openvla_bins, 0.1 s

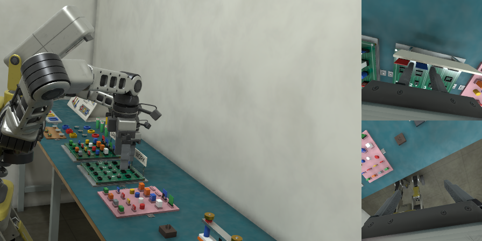R -166 103 1232, -12 96 24, 26 26 -93, 110. L -224 155 1904, -12 96 24, 47 27 -84, 41. Base. Camera 695, 12 -96 -24

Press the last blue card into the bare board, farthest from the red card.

128 128 128 128 128 128 255 135 120 117 128 128 128 94 128 128 128
